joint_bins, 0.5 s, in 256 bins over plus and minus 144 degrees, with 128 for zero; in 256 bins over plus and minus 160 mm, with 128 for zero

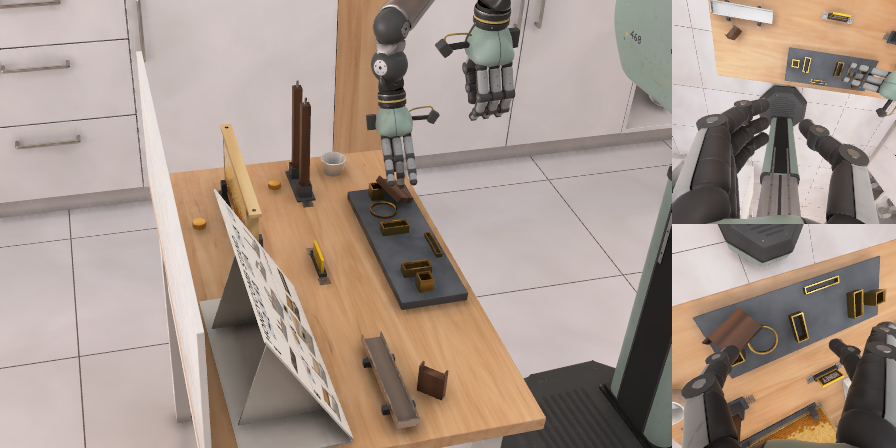R joints 81 57 -106 96 -57 8 53, 496 -278 133, -3 32 -95, 26 92 30, 106, tips 0 -63 145, 23 98 133, 0 61 147, -23 102 130. L joints 134 11 -114 101 -68 39 -92, 484 20 461, 0 0 -100, 0 -100 0, 34, tips 0 27 145, 23 -25 147, 0 -25 147, -23 -25 147. Torso joints 851. Base. Camera 1205 1333 1266, -27 -76 -59, -95 31 3

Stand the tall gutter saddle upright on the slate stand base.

117 129 130 100 131 162 128 152 128 136 128 128 128 128 128 115 128 128 128 128 128 128 128 128 128 128 128 69 128 128 128 128 128 128 128 128 128 128 128 128 128 128 128 128
